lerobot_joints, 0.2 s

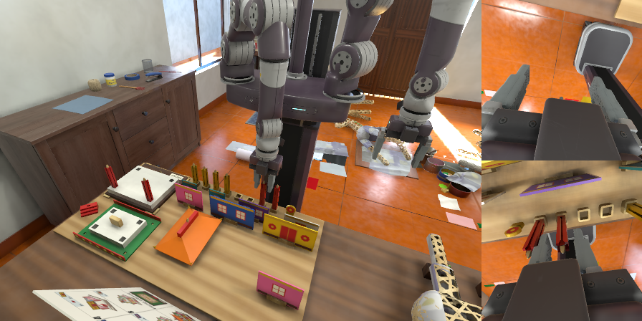R joints -42 43 33 103 4 1 38, 292 19 845, 0 0 -100, 0 -100 0, 37. L joints 61 1 43 128 2 8 -63, 165 376 983, 1 1 -100, 0 -100 -1, 94. Torso joints 797. Base. Camera 889 197 1384, -75 -33 -58, -41 91 1
{"right_j1.pos": -41.7, "right_j2.pos": 43.5, "right_j3.pos": 33.0, "right_j4.pos": 102.9, "right_j5.pos": 4.3, "right_j6.pos": 0.6, "right_j7.pos": 37.5, "right_grip.pos": 39, "left_j1.pos": 60.9, "left_j2.pos": 0.9, "left_j3.pos": 42.7, "left_j4.pos": 128.2, "left_j5.pos": 1.6, "left_j6.pos": 7.5, "left_j7.pos": -62.5, "left_grip.pos": 100, "t1.pos": 797.0, "forward.pos": 0.0, "left.pos": 0.0, "turn_left.pos": 0.0}

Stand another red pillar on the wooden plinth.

{"right_j1.pos": -41.7, "right_j2.pos": 43.4, "right_j3.pos": 33.4, "right_j4.pos": 102.5, "right_j5.pos": 4.4, "right_j6.pos": 0.5, "right_j7.pos": 37.2, "right_grip.pos": 39, "left_j1.pos": 60.9, "left_j2.pos": 0.9, "left_j3.pos": 42.8, "left_j4.pos": 128.2, "left_j5.pos": 1.5, "left_j6.pos": 7.5, "left_j7.pos": -62.5, "left_grip.pos": 100, "t1.pos": 797.0, "forward.pos": 0.0, "left.pos": 0.0, "turn_left.pos": 0.0}
